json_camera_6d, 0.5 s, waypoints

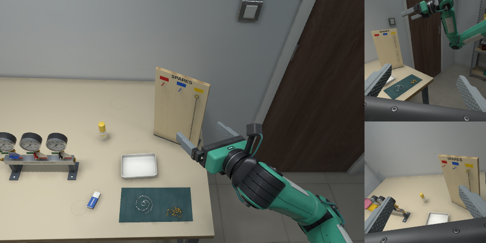R 47 27 771, -53 -48 70, 84 -20 51, 110. L -234 376 554, 68 -46 57, 66 72 -22, 110. Camera 1034, 9 -65 -75
{"right": {"position": [0.047, 0.027, 0.771], "rotation": [0.107, -0.854, -0.509, 0.839, -0.197, 0.507], "gripper": 0.110}, "left": {"position": [-0.234, 0.376, 0.554], "rotation": [0.306, -0.529, -0.792, 0.663, 0.715, -0.221], "gripper": 0.110}}

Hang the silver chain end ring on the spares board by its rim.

{"right": {"position": [-0.042, 0.067, 0.879], "rotation": [0.241, -0.934, -0.263, 0.948, 0.168, 0.271], "gripper": 0.110}, "left": {"position": [-0.234, 0.376, 0.554], "rotation": [0.307, -0.527, -0.793, 0.663, 0.716, -0.220], "gripper": 0.110}}
